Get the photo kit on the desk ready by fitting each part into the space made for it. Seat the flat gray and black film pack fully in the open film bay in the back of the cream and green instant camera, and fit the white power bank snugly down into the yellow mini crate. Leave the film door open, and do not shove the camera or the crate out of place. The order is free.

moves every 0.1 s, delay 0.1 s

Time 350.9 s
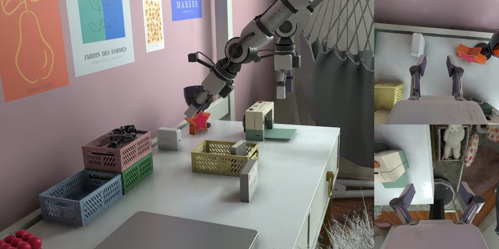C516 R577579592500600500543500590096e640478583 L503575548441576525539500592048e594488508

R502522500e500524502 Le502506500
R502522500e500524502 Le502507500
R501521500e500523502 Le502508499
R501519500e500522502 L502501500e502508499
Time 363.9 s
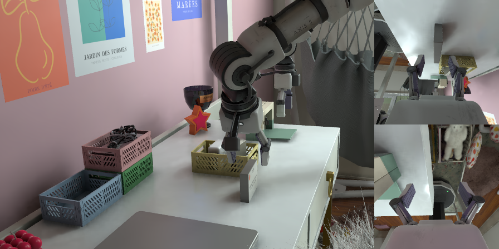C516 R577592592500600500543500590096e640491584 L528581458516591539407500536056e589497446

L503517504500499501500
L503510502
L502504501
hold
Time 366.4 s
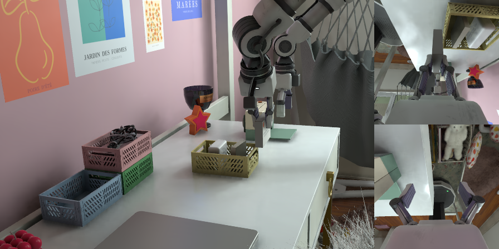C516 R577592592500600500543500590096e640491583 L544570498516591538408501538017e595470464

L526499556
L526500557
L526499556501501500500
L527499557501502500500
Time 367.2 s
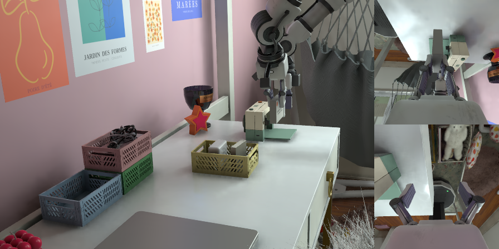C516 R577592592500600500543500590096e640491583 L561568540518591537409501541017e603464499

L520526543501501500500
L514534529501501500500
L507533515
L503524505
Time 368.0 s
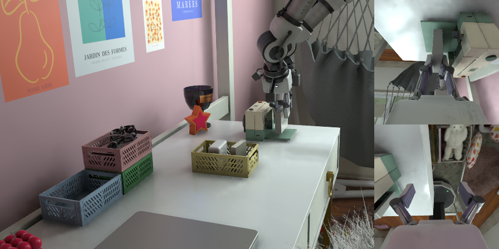C516 R577592592500600500543500590096e640491583 L567582555519591537410501543017e604474512

hold
L501501500
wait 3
L499506500
L497510500
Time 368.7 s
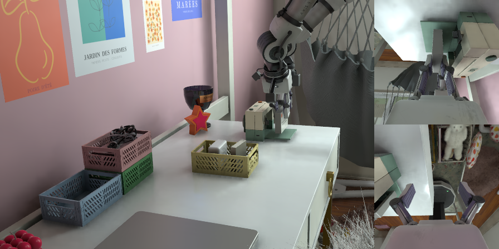C516 R577592592500600500543500590096e640491583 L566582555519591537410501543017e603475512

L497510500500500499500
hold
hold
hold
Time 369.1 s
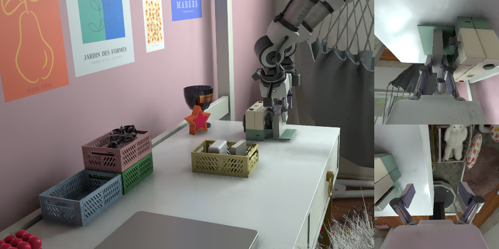C516 R577592592500600500543500590096e640491583 L565585555520591537410502543017e602477511

hold
L501501501500500500510
L501501501500500500508
hold
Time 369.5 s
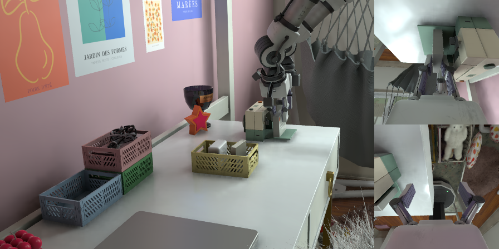C516 R577592592500600500543500590096e640491583 L565585555520591537410502543027e602478511

hold
L502495500
L502485500
L502476500
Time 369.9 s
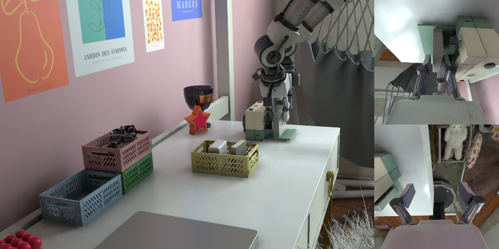C516 R577592592500600500543500590096e640491583 L565583555520591537410502543026e603476511

L502471499
L508475496501499501500
L517483491504498502500
L526493487506497503500
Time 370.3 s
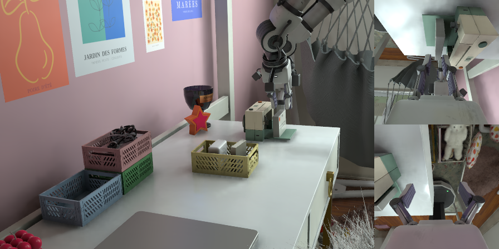C516 R577592592500600500543500590096e640491583 L568573554518590539409500542026e606467509

L529499484506496504500
L524508487507496505500
L514522494508495505500
L505534499508495505500
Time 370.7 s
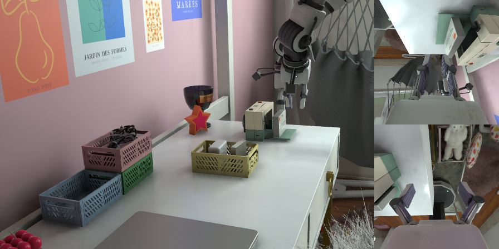C516 R578592592500600500543500590096e640491583 L576576550510587549407490536026e608462506

L499540501508495505500
L497536502507495505500
L498529502506496504500
L499518501504498503500
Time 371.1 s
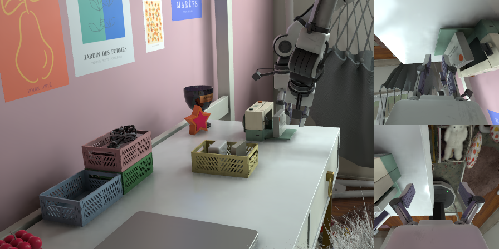C516 R577592592500600500543500590096e640491583 L575589550502583556406482529025e602472507

L501509501
L501503501
hold
hold
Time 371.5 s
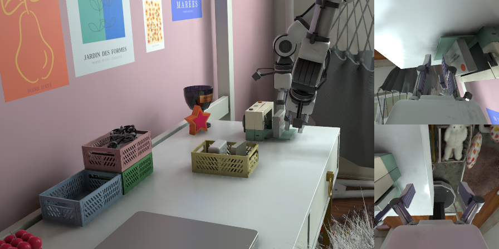C516 R577592592500600500543500590096e640491583 L575592551500582558406480528026e601475507

hold
L496500503500499500500
L490500506
L487500508
L487500508
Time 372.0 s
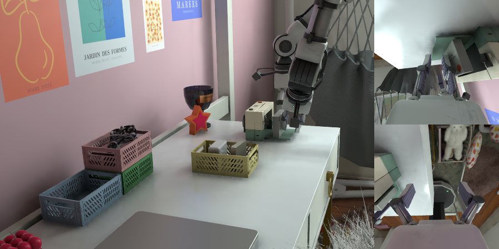C516 R577592592500600500543500590096e640491583 L572591552500582558406480528026e601476507

L487500508
L487500507
L489501507
L490501506
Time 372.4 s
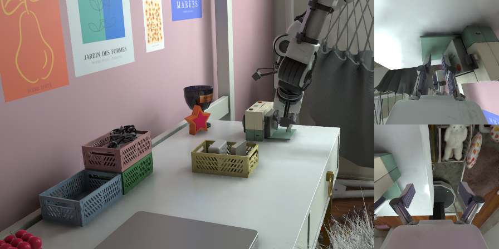C516 R577592592500600500543500590096e640491583 L566591555500582558406481528026e600478508

L492500505
L494500504
L497500502
L501500501
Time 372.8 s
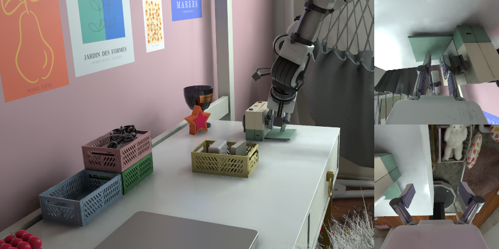C516 R577592592500600500543500590096e640491583 L563591556500582558406480528025e599480508

L507498497
L514496493
L520494490
L520494490
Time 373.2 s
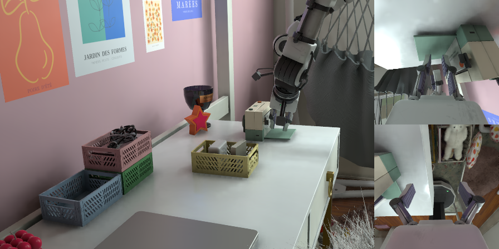C516 R577592592500600500543500590096e640491583 L567590554500582558406480527026e600476507

L515496494
hold
L503501500
hold
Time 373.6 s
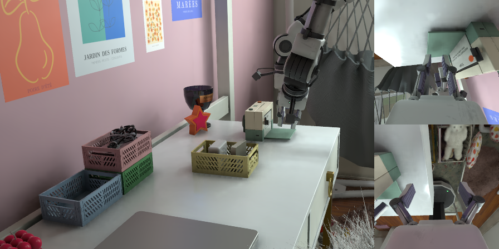C516 R577592592500600500543500590096e640491583 L570589553500582558406480527026e601474507

hold
L502500500
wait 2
L505491498500500500535
L508481496
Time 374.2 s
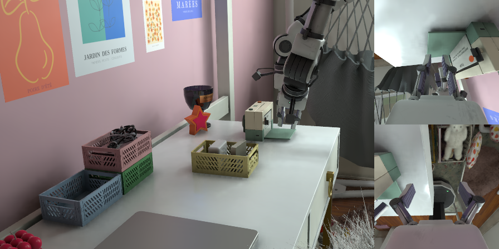C516 R577592592500600500543500590096e640491583 L571588553500582558406480528026e602473507

L512467493
L514460491
L515454490
L515453490
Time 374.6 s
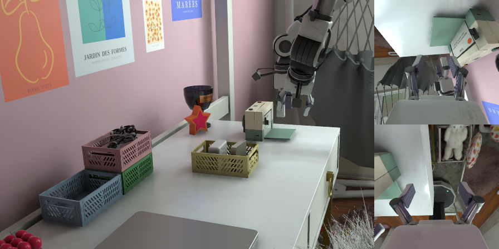C516 R577592592500600500543500590096e640491583 L575574550499582558406480527061e608460503

L514455491
L513461492
L510471494
L508479495
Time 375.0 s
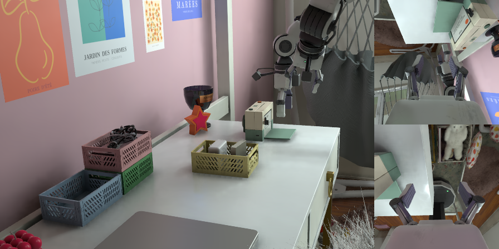C516 R577592592500600500543500590096e640491583 L580558546499582558406480527061e616447498

L505490498
hold
hold
L501501500
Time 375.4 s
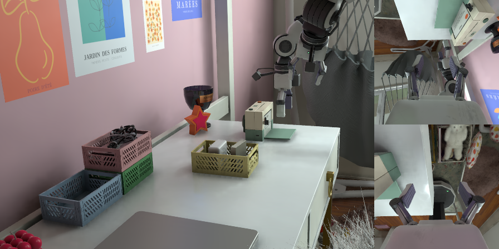C516 R577592592500600500543500590096e640491583 L580556546500582558406480527061e618445497

hold
hold
R506493505
R512485511
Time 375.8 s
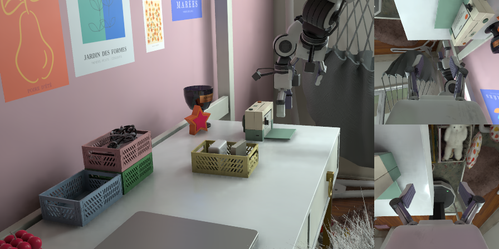C516 R578592593500600500543500590096e640491583 L580556546500582558406480527061e618445496

R518473518
R522467521
R524464524
R523467523
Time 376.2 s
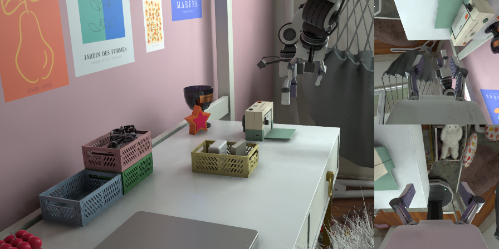C516 R585580600500600500543500590096e645477585 L580555546500582558406480528061e618445496

R518474518
R513482512
R507491506
hold
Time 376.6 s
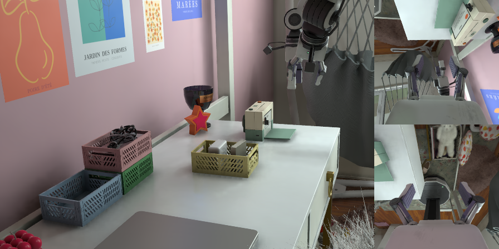C516 R589572606500600500543500590096e648469588 L580555546500582558406480528061e618445496

hold
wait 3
R502501500
R503501500
hold
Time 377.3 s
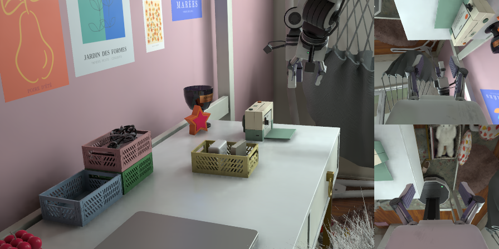C516 R590572606500600500543500590096e648469588 L580555546500582558406480527061e618445496

hold
hold
hold
hold
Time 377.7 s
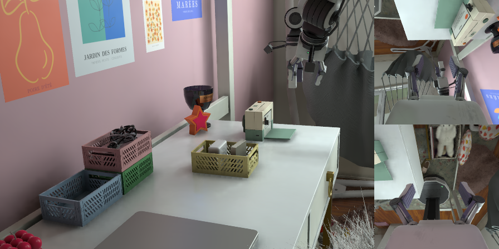C516 R590572606500600500543500590096e648469588 L580555546500582558406480527061e618445496

hold
hold
hold
hold
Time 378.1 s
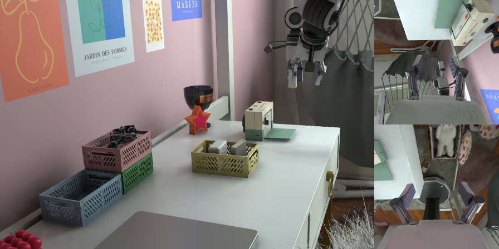C516 R590572606500600500543500590096e648469588 L580555546500582558406480527061e618445496

done
